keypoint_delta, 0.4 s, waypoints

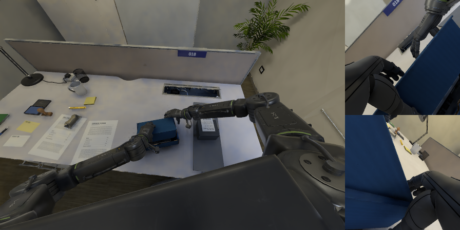R -4 662 398, -25 96 9, -91 -26 33, 81, tips 13 -11 103, 17 89 104, 4 90 106, -11 90 102, -24 88 86. L -113 590 269, 3 97 23, -12 24 -96, 70, tips 13 2 106, 18 -81 106, 3 -81 105, -10 -78 102, -23 -77 91. Base. Camera 1458, 0 83 55, 100 0 0

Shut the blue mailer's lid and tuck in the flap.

R500500499500501501499501500t500500501i502497501m500500500r500500500l501499500 L499506494502497527498498494t499495500i500503500m500501500r500502500l499498499 B500500500
